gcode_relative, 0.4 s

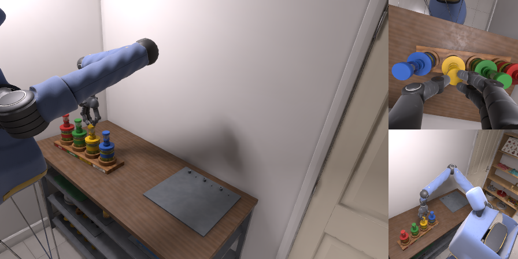R 618 83 266, 0 3 -100, 1 100 3, 13, tips 0 -18 176, 15 18 178, -15 18 178. Base. Camera -346 -1066 951, 82 38 -44, 46 -88 10

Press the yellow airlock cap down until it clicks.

G91 G1 X-0.9 Y-0.1 Z-10.9 A0.0 B0.0 C0.0 S7.4
M100 (thumb) 0.0 3.0 -0.9
M100 (index) 0.0 -2.6 -0.7
M100 (middle) 0.0 -1.7 -0.6
